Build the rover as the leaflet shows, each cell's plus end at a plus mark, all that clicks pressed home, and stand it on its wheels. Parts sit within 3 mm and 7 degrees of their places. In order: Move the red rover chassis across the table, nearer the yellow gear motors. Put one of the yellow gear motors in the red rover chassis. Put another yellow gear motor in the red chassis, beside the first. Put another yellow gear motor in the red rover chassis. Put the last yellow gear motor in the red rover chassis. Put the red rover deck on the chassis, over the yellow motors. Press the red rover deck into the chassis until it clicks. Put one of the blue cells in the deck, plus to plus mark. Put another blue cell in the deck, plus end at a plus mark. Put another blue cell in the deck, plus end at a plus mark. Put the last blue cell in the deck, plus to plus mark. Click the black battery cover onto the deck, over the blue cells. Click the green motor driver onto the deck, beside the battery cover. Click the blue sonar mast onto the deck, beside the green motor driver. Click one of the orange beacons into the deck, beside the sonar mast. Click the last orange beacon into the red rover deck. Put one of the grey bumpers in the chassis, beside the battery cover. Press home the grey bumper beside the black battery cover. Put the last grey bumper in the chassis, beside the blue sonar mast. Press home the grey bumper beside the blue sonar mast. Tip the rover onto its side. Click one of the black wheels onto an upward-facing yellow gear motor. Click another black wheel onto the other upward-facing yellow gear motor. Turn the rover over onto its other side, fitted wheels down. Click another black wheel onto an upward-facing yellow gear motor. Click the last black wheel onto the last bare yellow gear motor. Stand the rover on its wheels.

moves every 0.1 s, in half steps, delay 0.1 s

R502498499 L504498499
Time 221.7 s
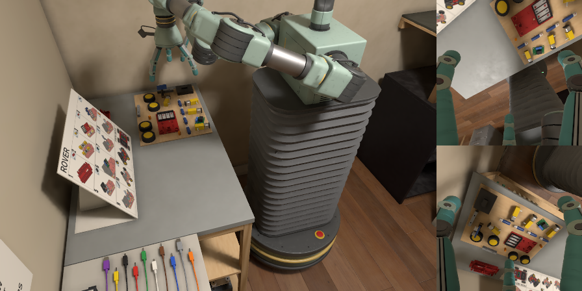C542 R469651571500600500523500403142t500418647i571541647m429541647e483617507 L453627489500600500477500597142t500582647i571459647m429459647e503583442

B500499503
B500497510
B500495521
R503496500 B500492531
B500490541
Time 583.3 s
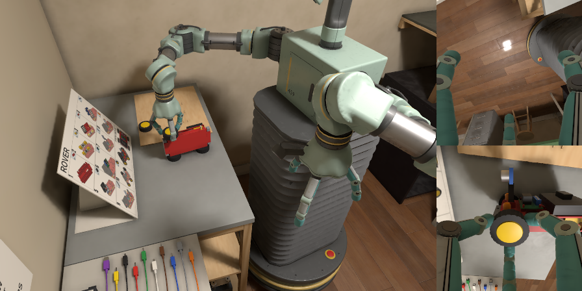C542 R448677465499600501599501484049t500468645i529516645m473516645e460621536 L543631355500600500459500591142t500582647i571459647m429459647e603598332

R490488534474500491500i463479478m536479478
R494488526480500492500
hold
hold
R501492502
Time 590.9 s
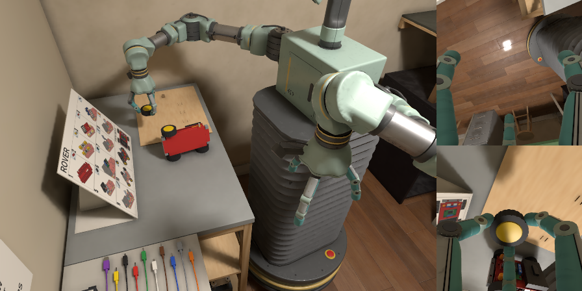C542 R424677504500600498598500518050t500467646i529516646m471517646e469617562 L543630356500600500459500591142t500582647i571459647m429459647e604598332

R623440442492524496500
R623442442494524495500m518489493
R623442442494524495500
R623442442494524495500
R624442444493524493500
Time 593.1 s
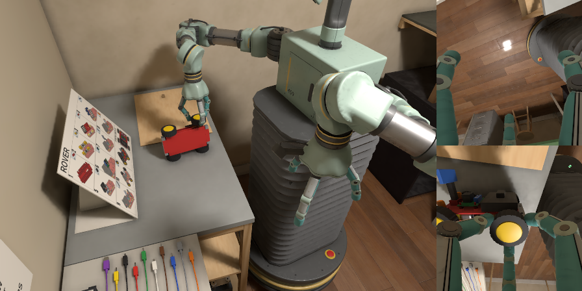C542 R473673480505599488599494486050t500467646i529516646m471516646e466624557 L543630355500600500459500591142t500582647i571459647m429459647e603598332

R502508499
R503514500
R503512500
hold
hold
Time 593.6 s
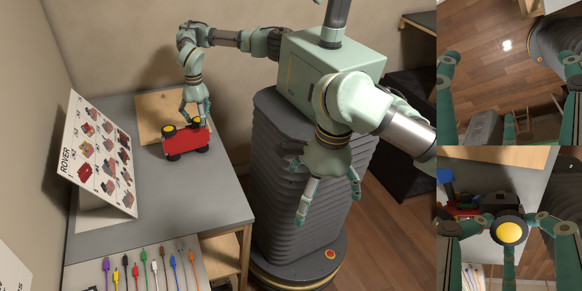C542 R473675480505599488599494486050t500467646i529516646m471516646e466625556 L543630355500600500459500591142t500582647i571459647m429459647e603598332

hold
hold
R506498491508500504500t500523491i472484486m528484486
R509498481517500507500t500530486i464479478m536479478
R513496474524500510500t500531485i464479477m537479477
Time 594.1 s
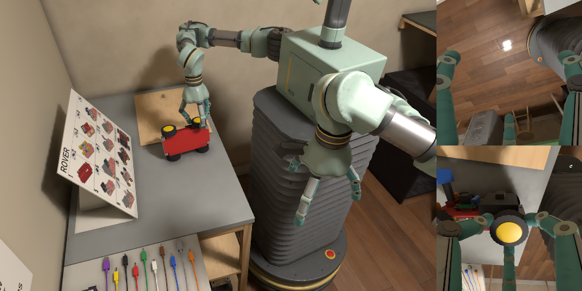C542 R473676479504599490599495486049t500467646i528516646m472516646e465625553 L543630356500600500459500591142t500582647i571459647m429459647e603598332

R512496472525500511500i463479477
R511504480i463478477
R507512490511500505500t500529486m536478477
R504520499
R502522503
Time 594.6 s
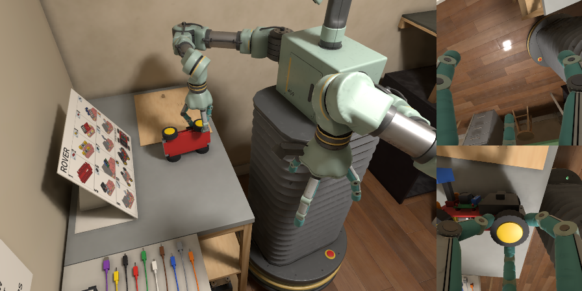C542 R474676475499600502599502486049t500468645i529516646m472517646e461622543 L543631355500600500459500591142t500582647i571459647m429459647e603598332

R501522504500500500500
hold
hold
hold
R501506504
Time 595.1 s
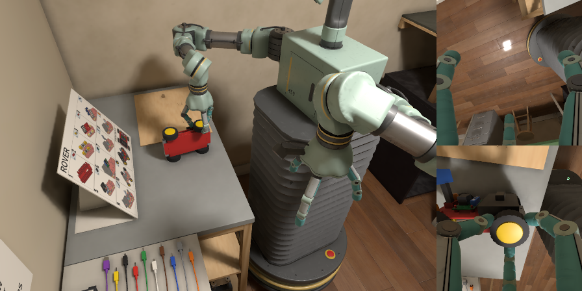C542 R475677475498600503599502485049t500468645i529516646m473516645e461622542 L543630355500600500459500591142t500582647i571459647m429459647e603598332

R499496506
R496492512492500496500
R493490522484500494500
R492488530477500492500
R492486533474500491500
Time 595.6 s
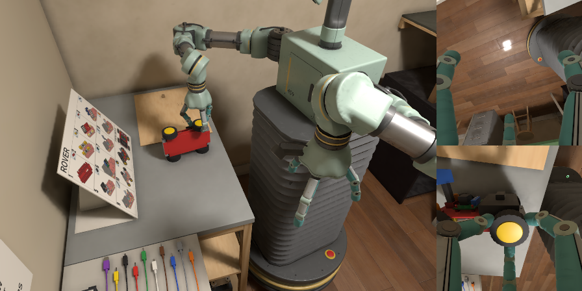C542 R474676477501600497599499485049t500468645i529515646m473516645e463623548 L542631355500600500459500591142t500582647i571459647m429459647e603598332

R493488525
R496490515488500496500
hold
R500492500
hold
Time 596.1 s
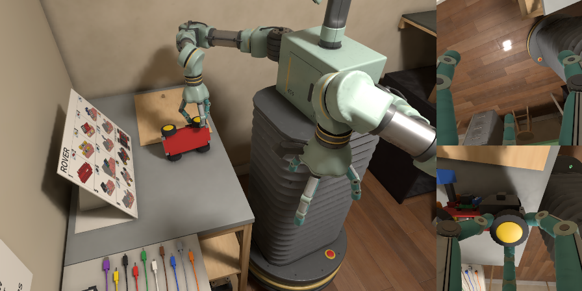C542 R473675480504599488599494486049t500467645i529515646m472516645e466625556 L543630355500600500459500591142t500582647i571459647m429459647e604598332

R501492502
hold
hold
hold
R503500500t500534484i459477472m540477473
